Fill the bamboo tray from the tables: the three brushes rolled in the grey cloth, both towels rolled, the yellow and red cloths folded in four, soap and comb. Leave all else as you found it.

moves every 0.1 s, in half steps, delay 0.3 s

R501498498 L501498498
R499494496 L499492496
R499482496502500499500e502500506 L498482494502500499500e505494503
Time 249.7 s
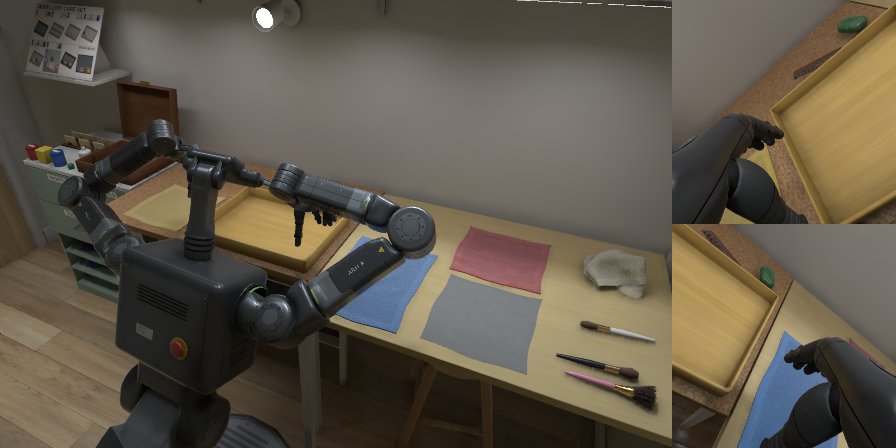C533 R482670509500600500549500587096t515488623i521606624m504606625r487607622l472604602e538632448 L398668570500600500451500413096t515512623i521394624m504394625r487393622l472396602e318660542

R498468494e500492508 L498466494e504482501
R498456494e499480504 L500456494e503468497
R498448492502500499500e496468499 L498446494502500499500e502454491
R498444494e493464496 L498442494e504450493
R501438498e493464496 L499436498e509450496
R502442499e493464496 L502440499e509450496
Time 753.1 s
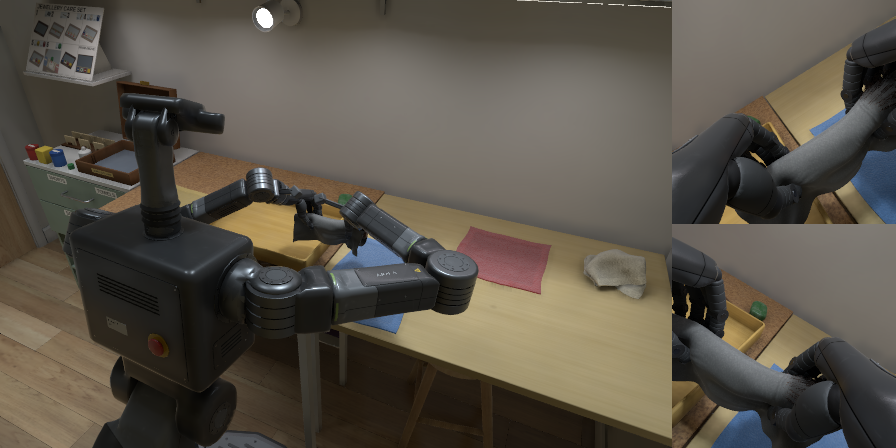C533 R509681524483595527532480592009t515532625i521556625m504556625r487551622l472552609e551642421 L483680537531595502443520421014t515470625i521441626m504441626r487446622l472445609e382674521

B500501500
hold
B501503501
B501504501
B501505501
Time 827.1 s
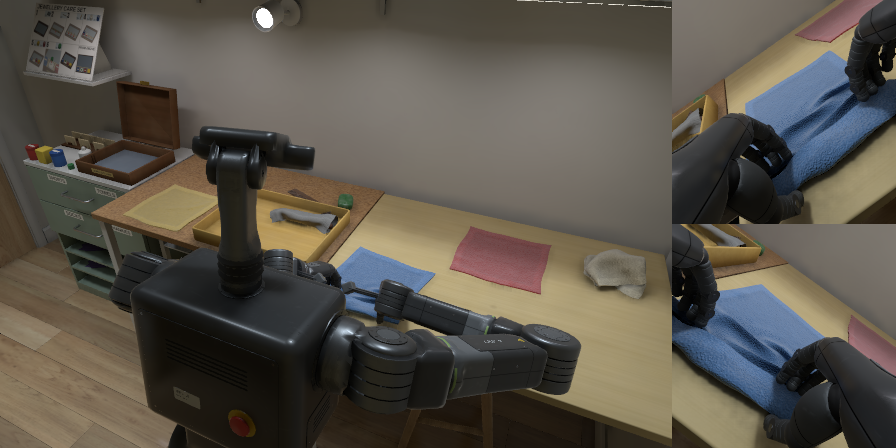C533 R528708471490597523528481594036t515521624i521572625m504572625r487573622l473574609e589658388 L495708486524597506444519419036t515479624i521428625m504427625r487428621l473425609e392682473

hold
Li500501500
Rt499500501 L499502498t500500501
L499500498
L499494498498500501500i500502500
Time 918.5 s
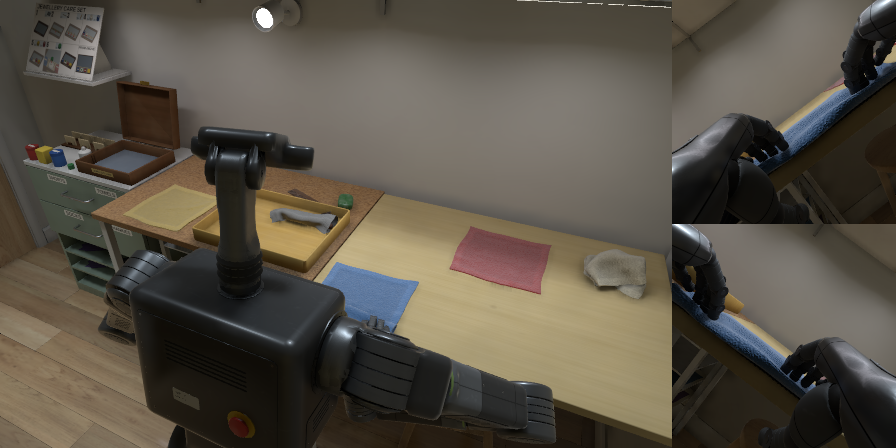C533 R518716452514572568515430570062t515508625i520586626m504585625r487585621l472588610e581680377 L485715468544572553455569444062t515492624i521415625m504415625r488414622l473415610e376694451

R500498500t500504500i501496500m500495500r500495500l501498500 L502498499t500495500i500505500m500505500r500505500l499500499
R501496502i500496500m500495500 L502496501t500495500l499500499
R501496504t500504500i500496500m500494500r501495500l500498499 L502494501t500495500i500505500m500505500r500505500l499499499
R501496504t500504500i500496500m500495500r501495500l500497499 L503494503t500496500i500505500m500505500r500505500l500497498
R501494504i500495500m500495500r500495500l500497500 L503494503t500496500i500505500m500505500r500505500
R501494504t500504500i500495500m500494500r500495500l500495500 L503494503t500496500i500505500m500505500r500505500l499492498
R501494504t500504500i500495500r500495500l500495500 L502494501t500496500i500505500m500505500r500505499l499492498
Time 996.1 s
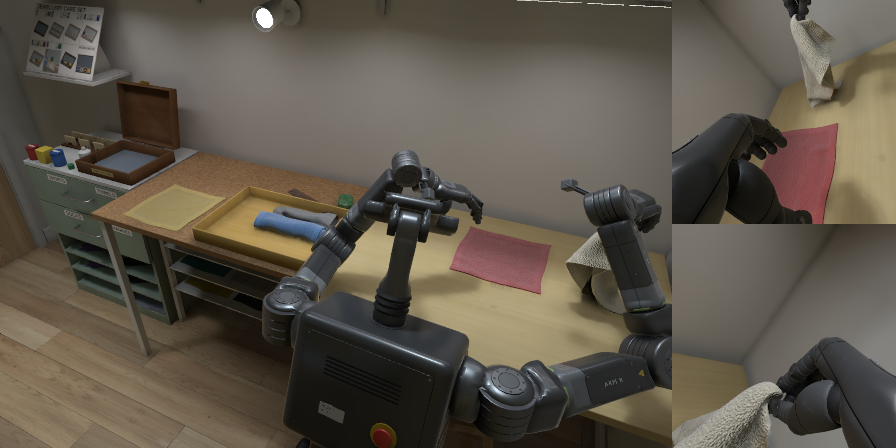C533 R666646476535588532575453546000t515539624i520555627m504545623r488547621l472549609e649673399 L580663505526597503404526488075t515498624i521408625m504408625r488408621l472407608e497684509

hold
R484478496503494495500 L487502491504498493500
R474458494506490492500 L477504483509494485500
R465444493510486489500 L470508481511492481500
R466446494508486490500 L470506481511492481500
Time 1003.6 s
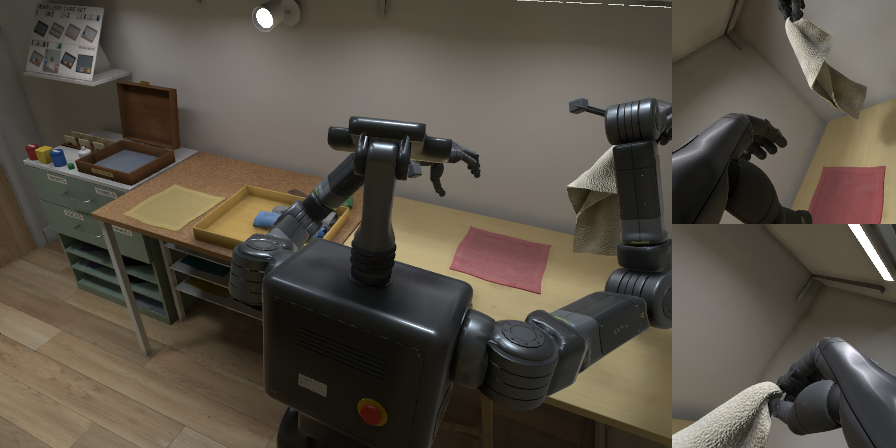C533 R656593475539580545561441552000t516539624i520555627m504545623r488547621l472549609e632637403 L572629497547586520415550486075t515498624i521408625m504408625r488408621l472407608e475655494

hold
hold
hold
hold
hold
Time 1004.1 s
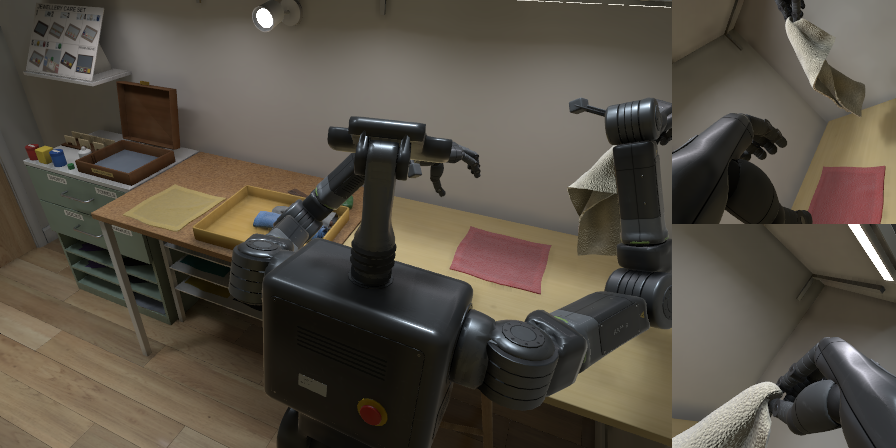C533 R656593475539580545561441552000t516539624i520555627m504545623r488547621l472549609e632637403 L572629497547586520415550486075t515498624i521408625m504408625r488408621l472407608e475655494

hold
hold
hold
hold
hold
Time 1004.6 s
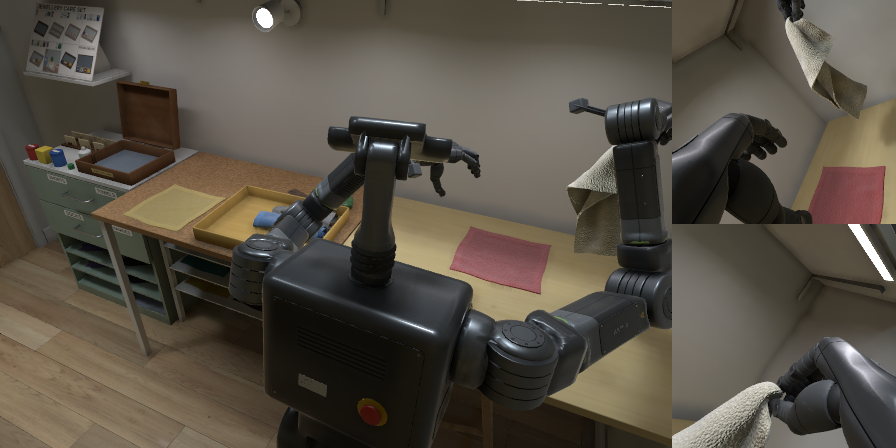C533 R656593475539580545561441552000t516539624i520555627m504545623r488547621l472549609e632637403 L572629497547586520415550486075t515498624i521408625m504408625r488408621l472407608e475655494

hold
hold
hold
hold
hold
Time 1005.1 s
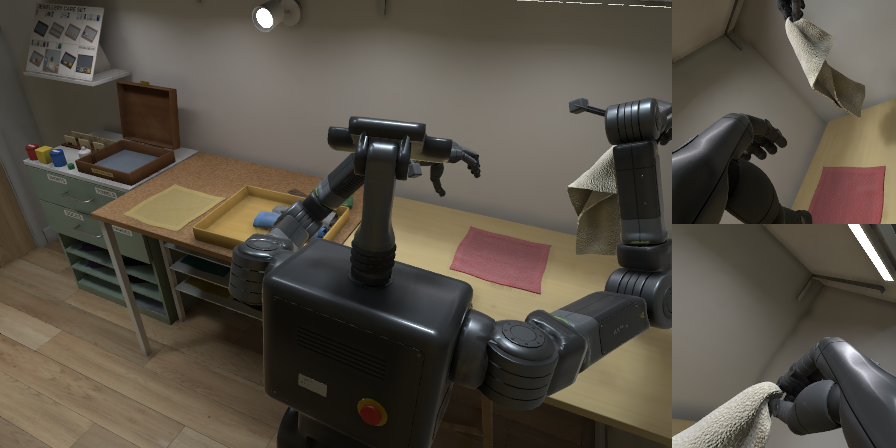C533 R656593475539580545561441552000t516539624i520555627m504545623r488547621l472549609e632637403 L572629497547586520415550486075t515498624i521408625m504408625r488408621l472407608e475655494

B499502500
B495509502
B489521505
R489492499500500500500 B482534508
B475544510
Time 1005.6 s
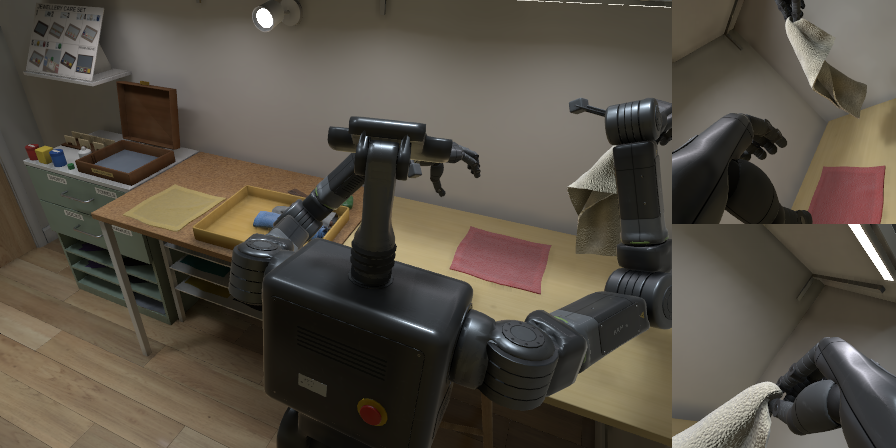C533 R655594475539580545561441552000t516539624i520555627m504545623r488547621l472549609e631637404 L572629497547586520414550486075t515498624i521408625m504408625r488408621l472407608e474655494

R485492500 B471551512
B470554512
B471553512
B473548511
B478539509
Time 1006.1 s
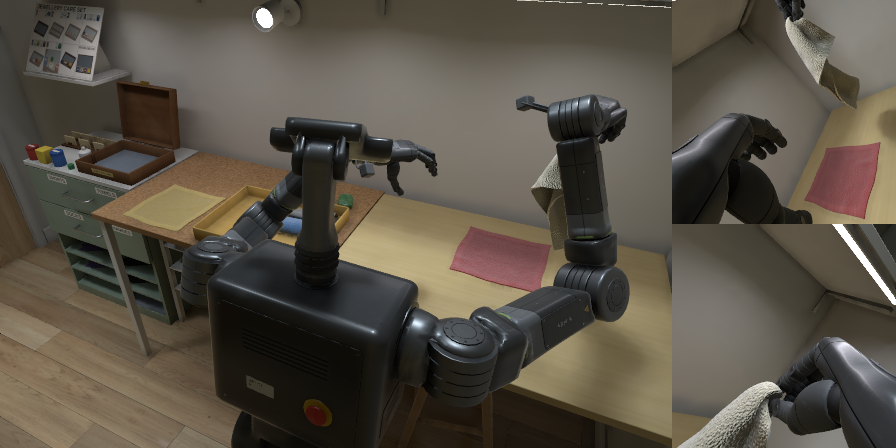C533 R623592480537580547559441555000t516539624i520555627m504545623r488547621l472549609e604637408 L539628499547586522415550482075t515498624i521408625m504408625r488408621l472407608e443655492

B485529506
B492516504
hold
hold
hold
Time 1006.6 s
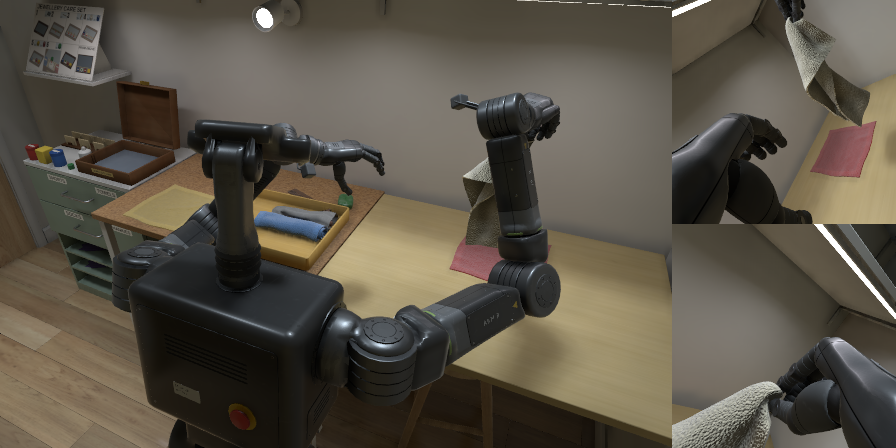C533 R600593483536580548558441556000t516539624i520555627m504545623r488547621l472549609e584637410 L515628500546586523416551480075t515498624i521408625m504408625r488408621l472407608e421655490

hold
hold
hold
hold
hold
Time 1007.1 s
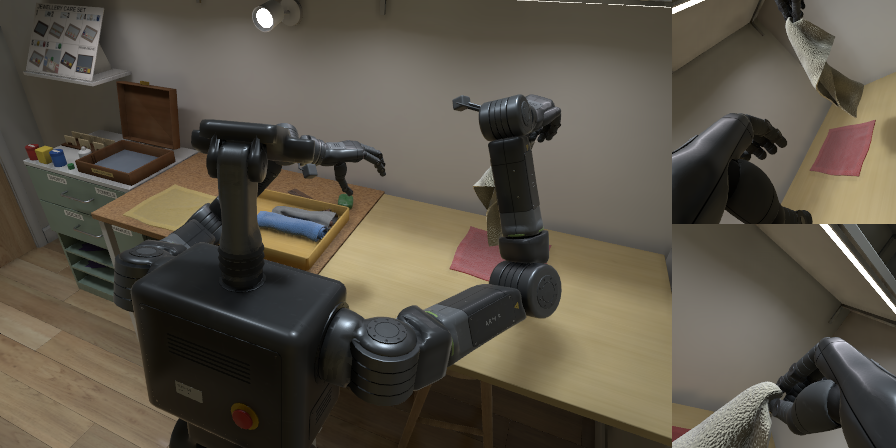C533 R601593483535580548558441556000t516539624i520555627m504545623r488547621l472549609e582637410 L517629500545586523416550480075t515498624i521408625m504408625r488408621l472407608e420655490

hold
hold
hold
hold
hold
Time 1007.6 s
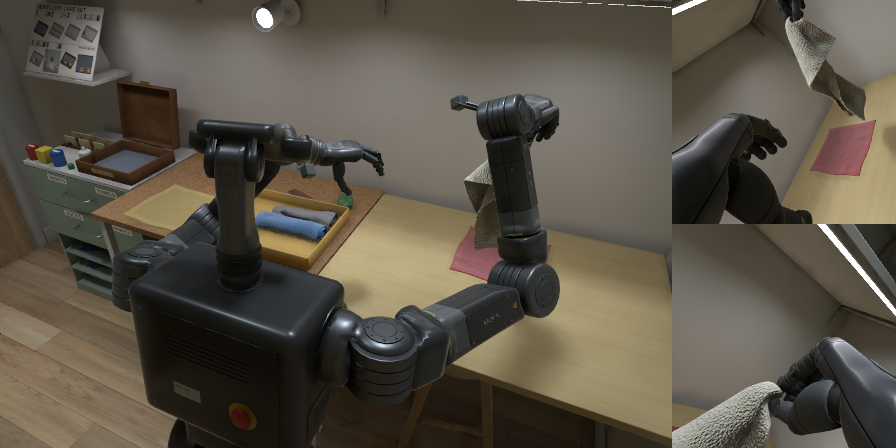C533 R601593483535580548558441556000t516539624i520555627m504545623r488547621l472549609e582637411 L516629500545586523416550480075t515498624i521408625m504408625r488408621l472407608e419655490

hold
hold
hold
hold
hold
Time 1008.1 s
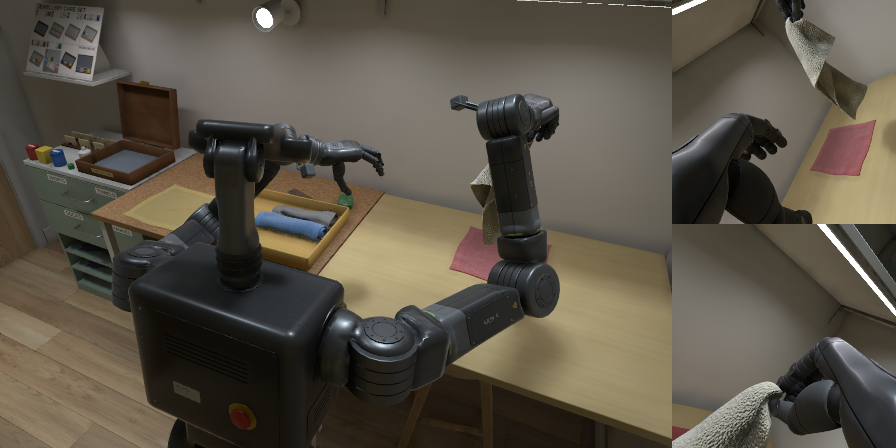C533 R601593483535580548558441556000t516539624i520555627m504545623r488547621l472549609e582637410 L516629500546586523416550480075t515498624i521408625m504408625r488408621l472407608e419655490

hold
hold
hold
hold
hold
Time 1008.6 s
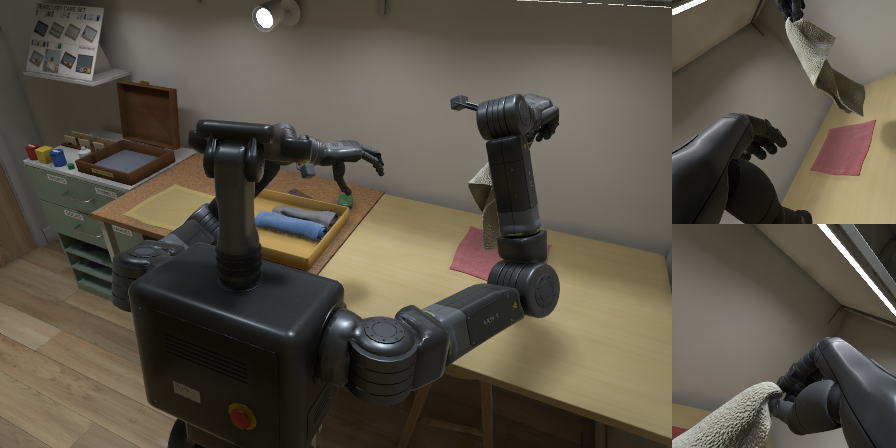C533 R601593483535580548558441556000t516539624i520555627m504545623r488547621l472549609e582637410 L516629500546586523416550480075t515498624i521408625m504408625r488408621l472407608e419655490

hold
hold
hold
hold
hold
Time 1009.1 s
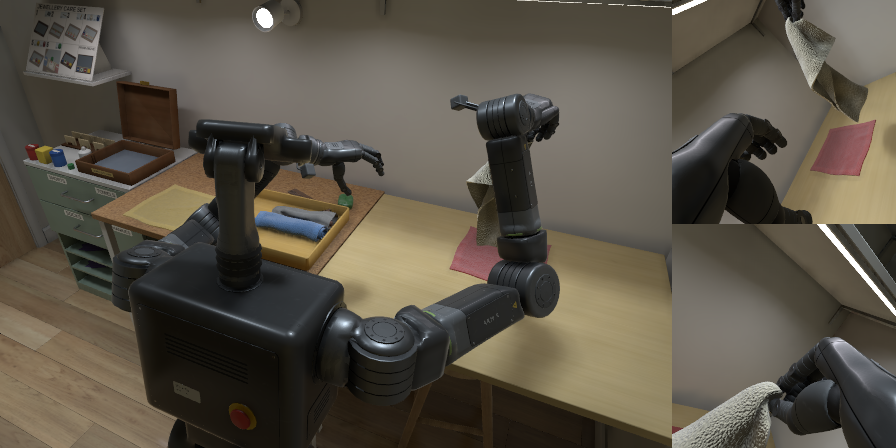C533 R601593483535580548558441556000t516539624i520555627m504545623r488547621l472549609e582637410 L516629500546586523416550480075t515498624i521408625m504408625r488408621l472407608e419655490

hold
hold
hold
hold
hold
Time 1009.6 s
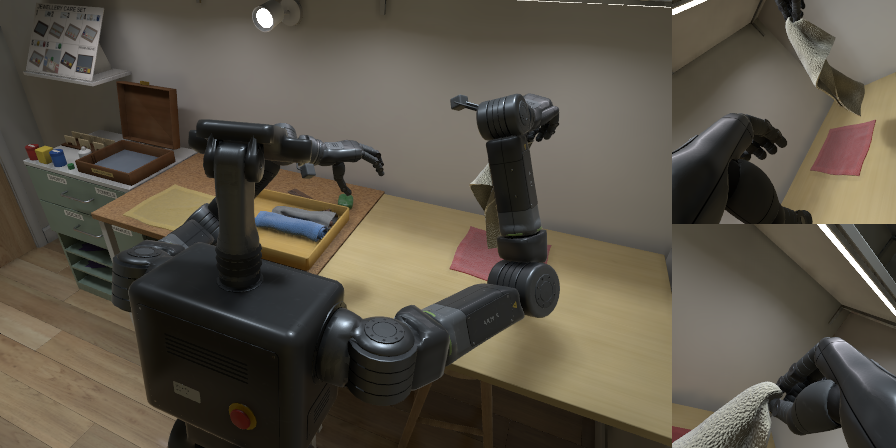C533 R601593483535580548558441556000t516539624i520555627m504545623r488547621l472549609e582637410 L516629500546586523416550480075t515498624i521408625m504408625r488408621l472407608e419655490

hold
hold
hold
hold
hold
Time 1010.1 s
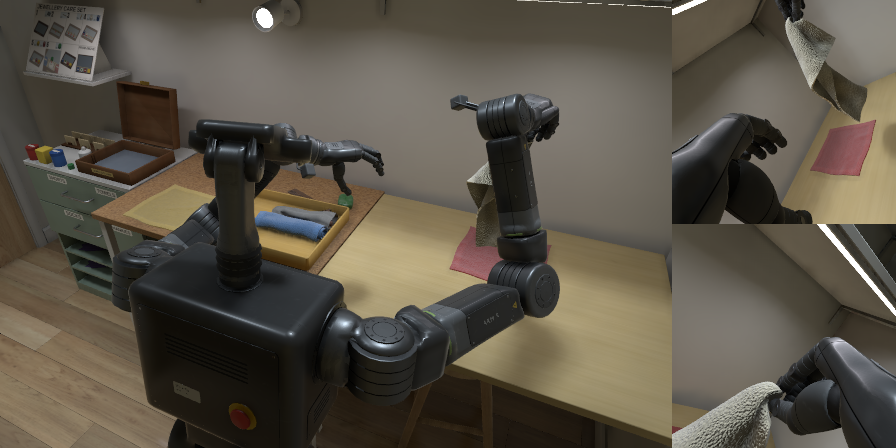C533 R601593483535580548558441556000t516539624i520555627m504545623r488547621l472549609e582637410 L516629500546586523416550480075t515498624i521408625m504408625r488408621l472407608e419655490

hold
hold
hold
hold
hold
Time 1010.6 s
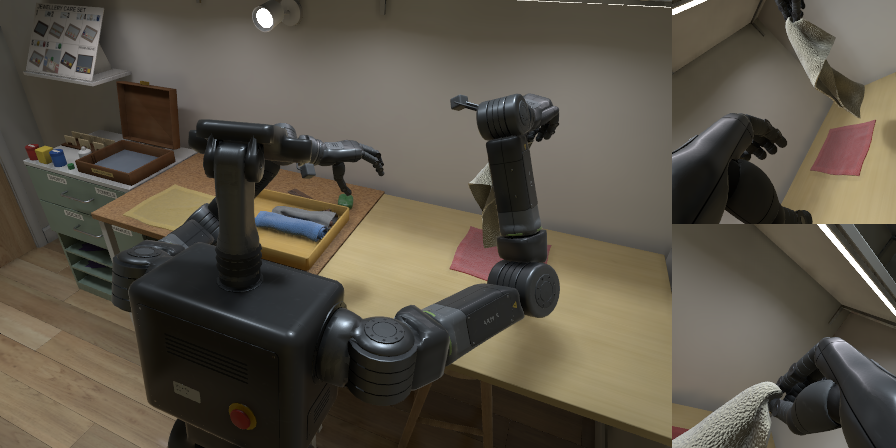C533 R601593483535580548558441556000t516539624i520555627m504545623r488547621l472549609e582637410 L516629500546586523416550480075t515498624i521408625m504408625r488408621l472407608e419655490

hold
hold
hold
hold
hold
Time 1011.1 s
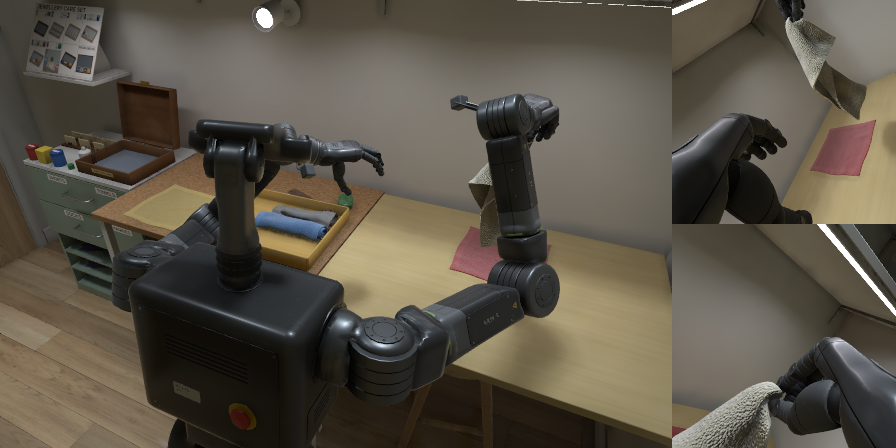C533 R601593483535580548558441556000t516539624i520555627m504545623r488547621l472549609e582637410 L516629500546586523416550480075t515498624i521408625m504408625r488408621l472407608e419655490

hold
hold
hold
hold
hold
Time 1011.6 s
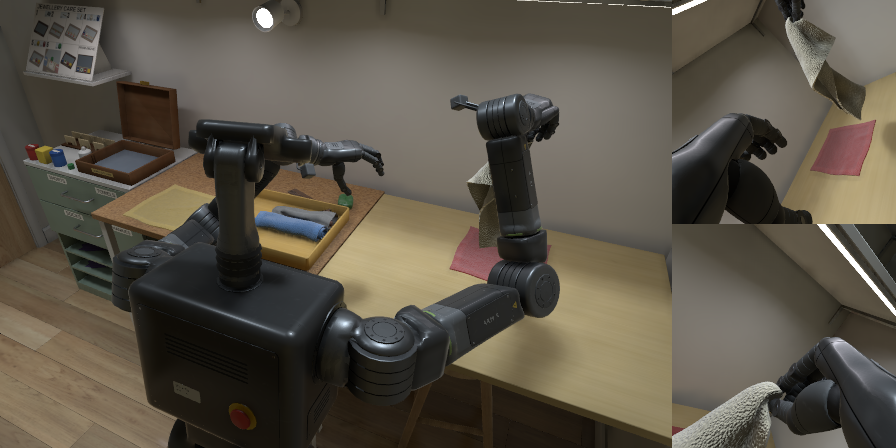C533 R601593483535580548558441556000t516539624i520555627m504545623r488547621l472549609e582637410 L516629500546586523416550480075t515498624i521408625m504408625r488408621l472407608e419655490

hold
hold
hold
hold
hold
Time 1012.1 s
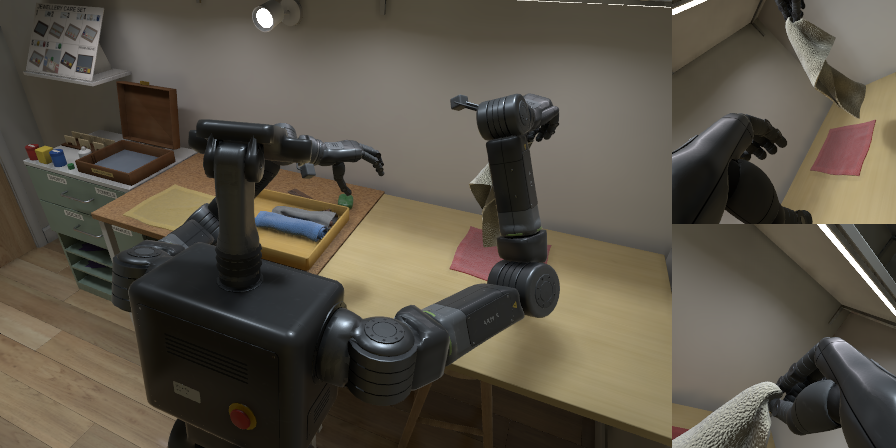C533 R601593483535580548558441556000t516539624i520555627m504545623r488547621l472549609e582637410 L516629500546586523416550480075t515498624i521408625m504408625r488408621l472407608e419655490

hold
hold
hold
hold
hold
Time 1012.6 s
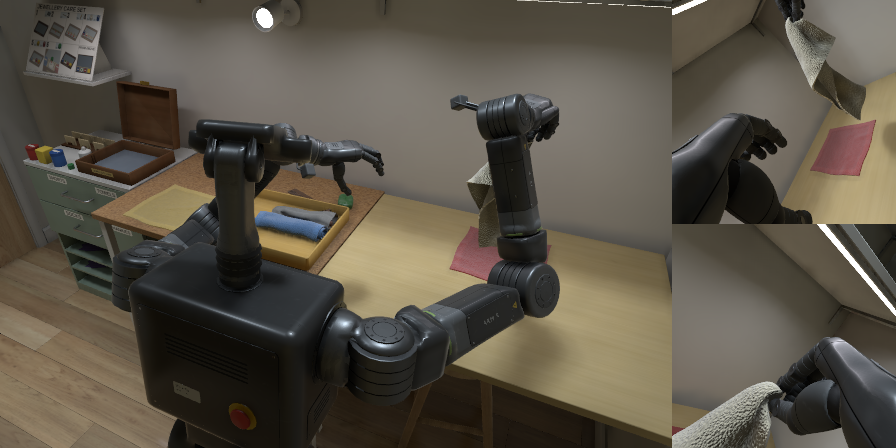C533 R601593483535580548558441556000t516539624i520555627m504545623r488547621l472549609e582637410 L516629500546586523416550480075t515498624i521408625m504408625r488408621l472407608e419655490

hold
hold
hold
hold
hold
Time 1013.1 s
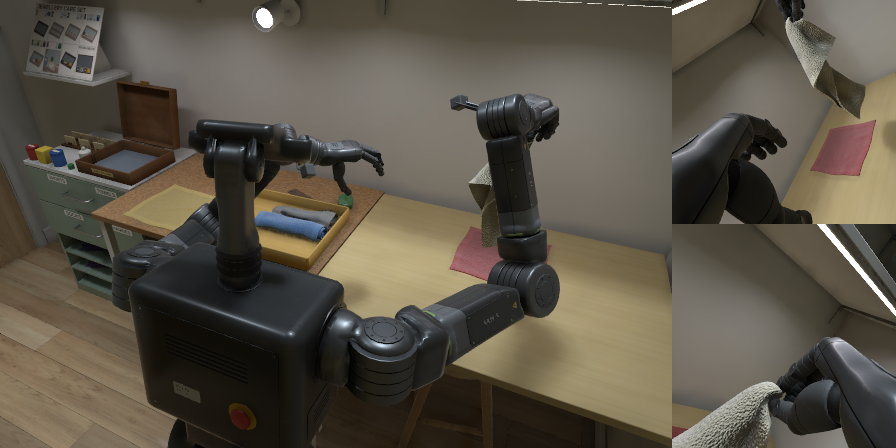C533 R601593483535580548558441556000t516539624i520555627m504545623r488547621l472549609e582637410 L516629500546586523416550480075t515498624i521408625m504408625r488408621l472407608e419655490

hold
hold
hold
hold
hold
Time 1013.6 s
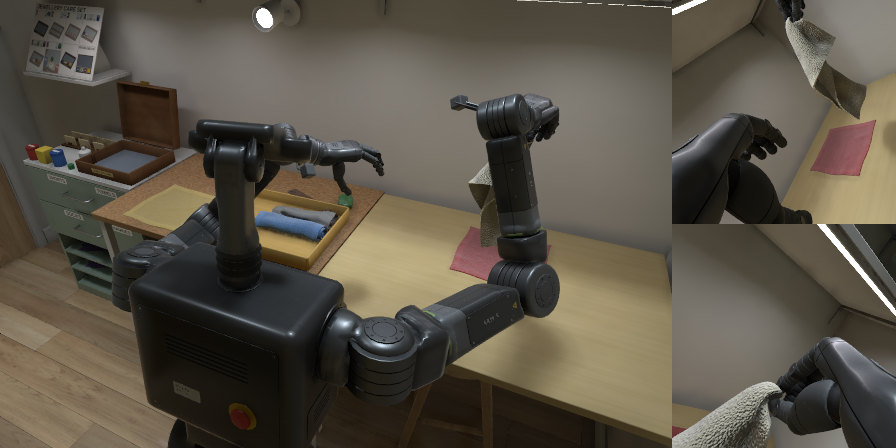C533 R601593483535580548558441556000t516539624i520555627m504545623r488547621l472549609e582637410 L516629500546586523416550480075t515498624i521408625m504408625r488408621l472407608e419655490

hold
hold
hold
hold
hold
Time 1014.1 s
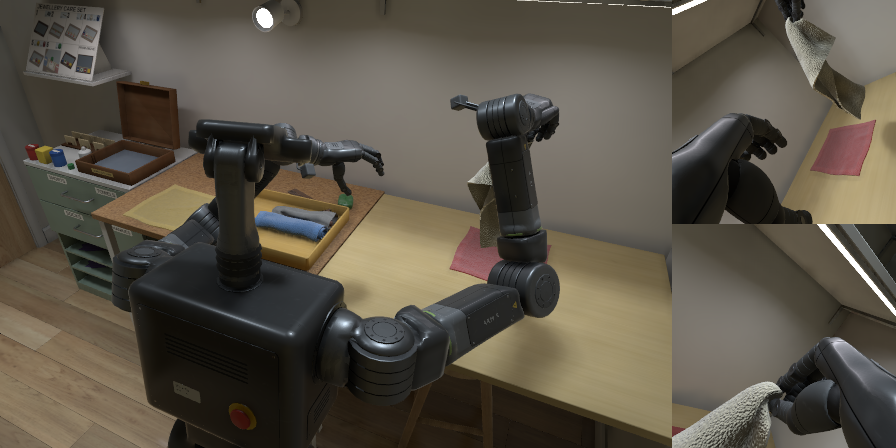C533 R601593483535580548558441556000t516539624i520555627m504545623r488547621l472549609e582637410 L516629500546586523416550480075t515498624i521408625m504408625r488408621l472407608e419655490

hold
hold
hold
hold
hold
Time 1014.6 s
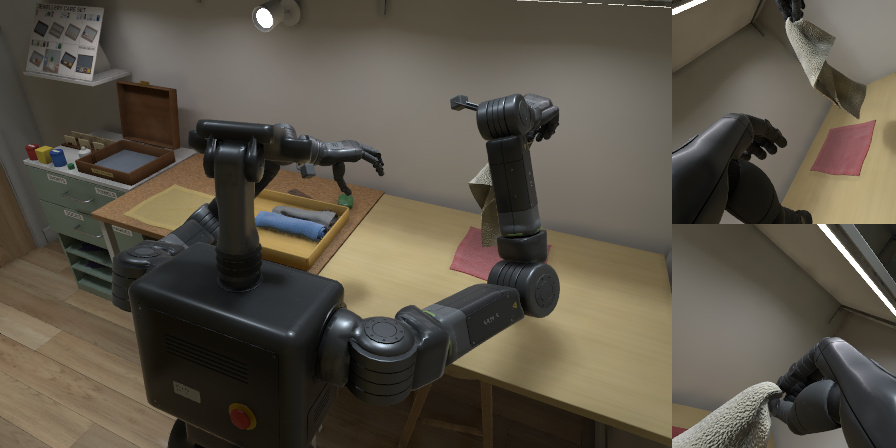C533 R601593483535580548558441556000t516539624i520555627m504545623r488547621l472549609e582637410 L516629500546586523416550480075t515498624i521408625m504408625r488408621l472407608e419655490

hold
hold
hold
hold
hold
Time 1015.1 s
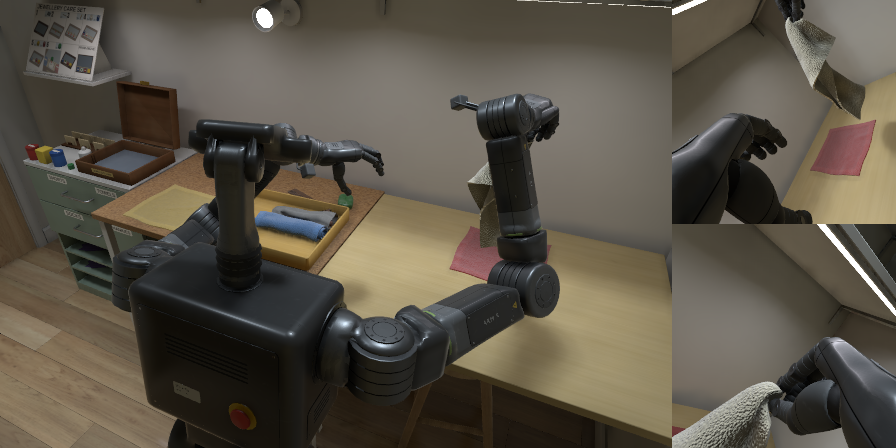C533 R601593483535580548558441556000t516539624i520555627m504545623r488547621l472549609e582637410 L516629500546586523416550480075t515498624i521408625m504408625r488408621l472407608e419655490

hold
hold
hold
hold
hold
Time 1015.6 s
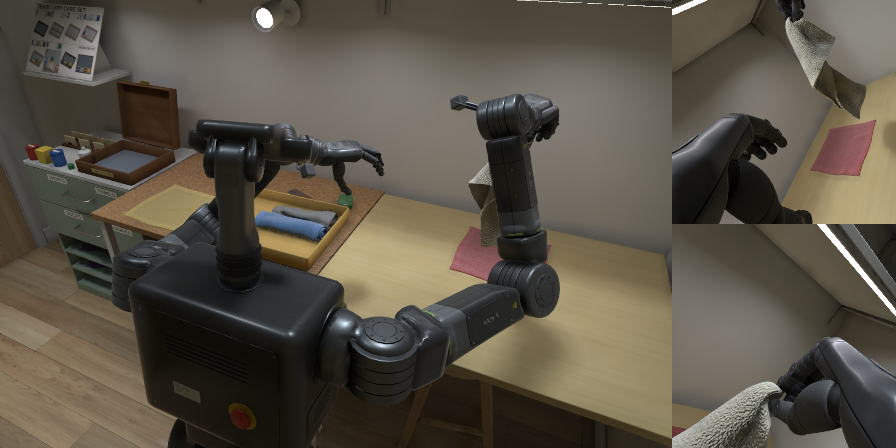C533 R601593483535580548558441556000t516539624i520555627m504545623r488547621l472549609e582637410 L516629500546586523416550480075t515498624i521408625m504408625r488408621l472407608e419655490

hold
hold
hold
hold
hold
hold
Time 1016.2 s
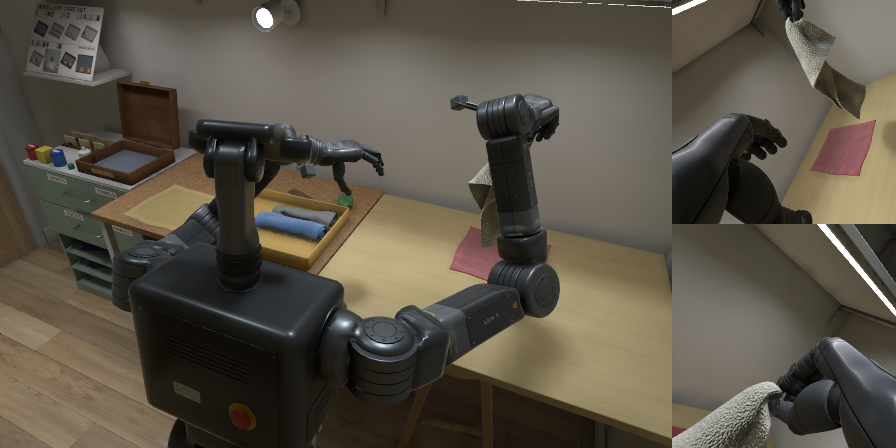C533 R601593483535580548558441556000t516539624i520555627m504545623r488547621l472549609e582637410 L516629500546586523416550480075t515498624i521408625m504408625r488408621l472407608e419655490

hold
hold
hold
hold
hold
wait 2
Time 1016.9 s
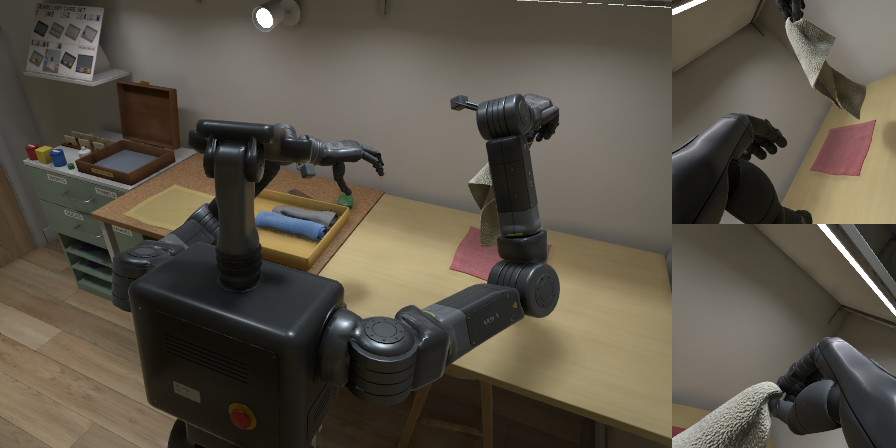C533 R601593483535580548558441556000t516539624i520555627m504545623r488547621l472549609e582637410 L516629500546586523416550480075t515498624i521408625m504408625r488408621l472407608e419655490

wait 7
R487496505500498500500 L489498499501498496500t500494500i500504500m500504500r500504500l500507502
R476498512500496500500 L484498500502496491500t500493500i500505500m500505500r500505500
R468498519501494498500 L478500502501496489500i500505500m500505500r500505500
R466496519501494498500 L478500502501496487500t500498500i500501500m500501500r500504500
R470496518502494499500 L478498502501496487500t500494500i500503500m500502500
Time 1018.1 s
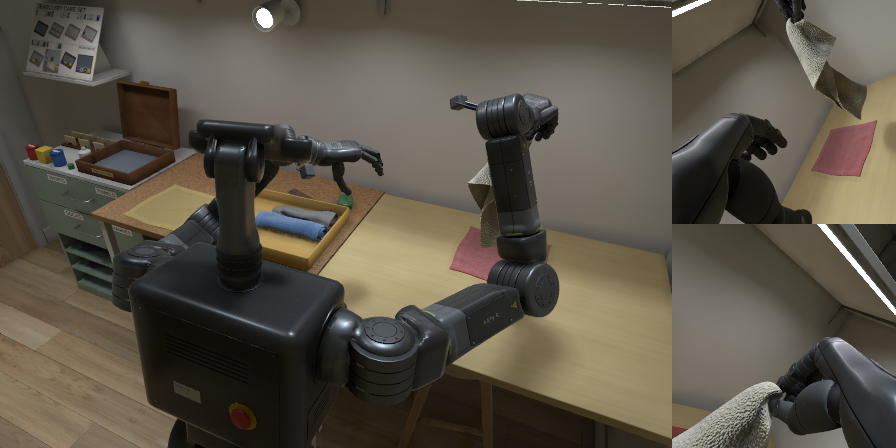C533 R600593484535581548557441557000t516539624i520555627m504545623r488547621l472549609e582637411 L515628500547585524417552479071t515496624i521410625m504410625r488410621l472410609e419655490

R469496516500492500500 L479498499501496489500t500499500m500502500
R469498516500492500500 L481498499501496489500t500494500i500503500
R469498516502494499500 L480498501501496489500t500502500i500501500
R472498518502494499500 L480500501501496487500m500501500
R470498518501494498500 L480498501503496487500
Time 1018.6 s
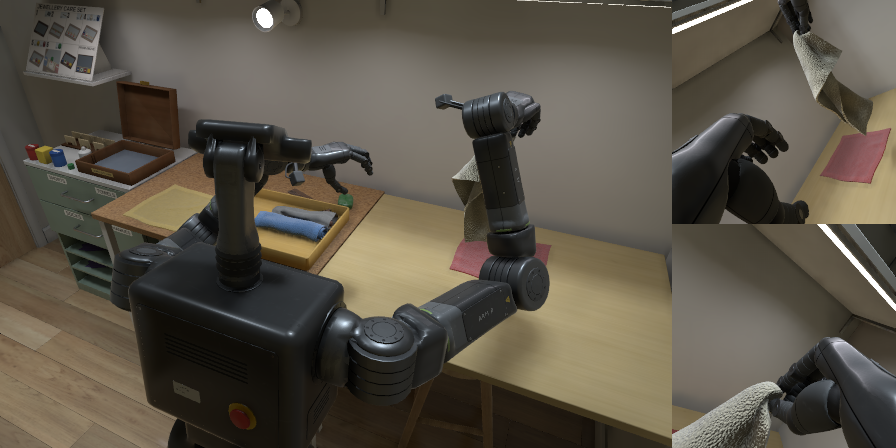C533 R592593489533580550554441560000t516539624i520555627m504545623r488547621l472549609e580637414 L511628501554580526423560477059t515489624i521415625m504414625r488415621l472413610e413661488

R471496516501494498500 L480500501503494489500
R469496516502494499500 L480500501501496489500
R469496516500492500500 L482498501501496489500
R472498518500494500500 L482498501501496489500
R471498516500494500500 L481500499501496489500
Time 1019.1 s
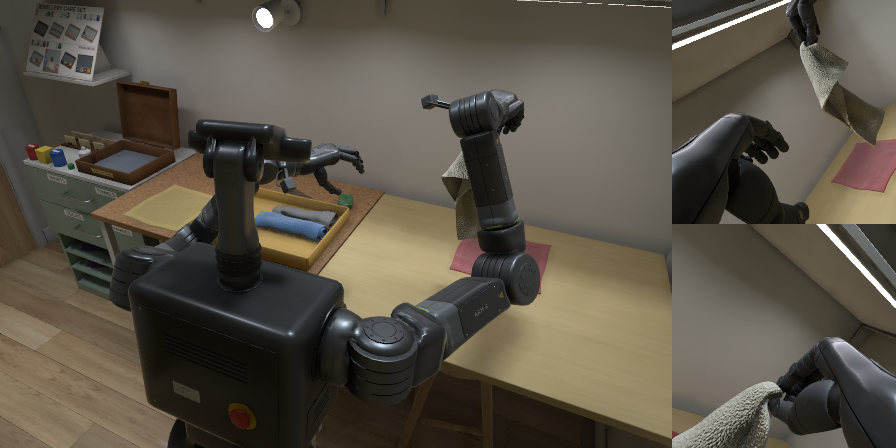C533 R585593494531579553550439562000t516539624i520555627m504545623r488547621l472549609e577637418 L506629502560574530430567475060t515491624i521416625m504416625r488415621l472413610e408667486

R471498516502494499500 L480500501501496489500
R471498516501494498500 L482500501501496487500
R472498518501494498500 L482498501501494487500
R472498518500494500500 L482498501501494489500
R473498515500494500500 L482500501502496491500
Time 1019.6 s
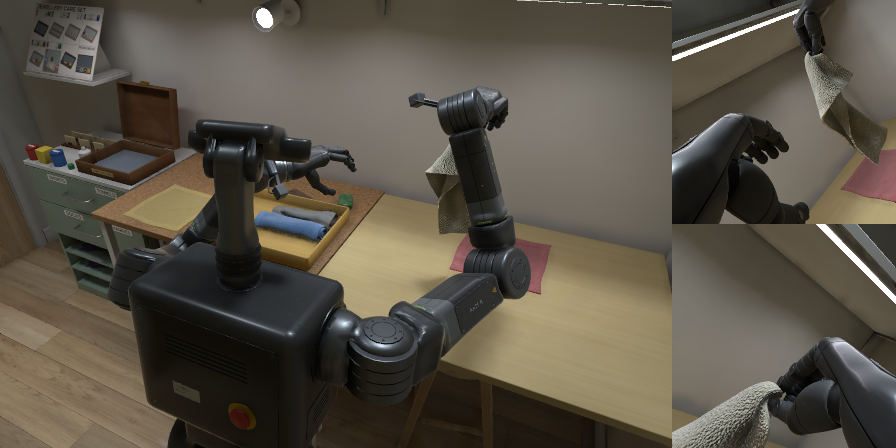C533 R578593499528579555546439564000t516539624i520555627m504545623r488547621l472549609e574637421 L502628502566567533438574474060t515491624i521416625m504416625r488415621l472413610e403672482

R482498509 L487500499502498493500
R490498503502498499500
hold
hold
hold
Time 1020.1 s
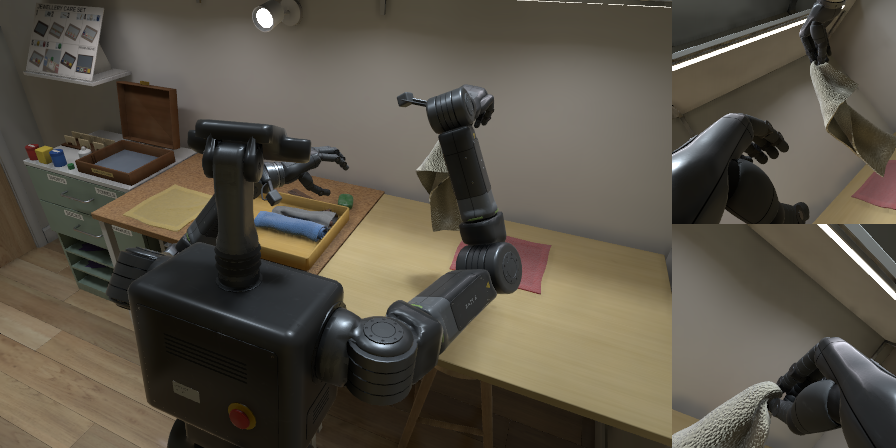C533 R573593503527579556543439566000t516539624i520555627m504545623r488547621l472549609e571637424 L498629503570562536445579472060t515491624i521416625m504416625r488415621l472413610e400677479

hold
hold
R501498496 L501498498
hold
hold
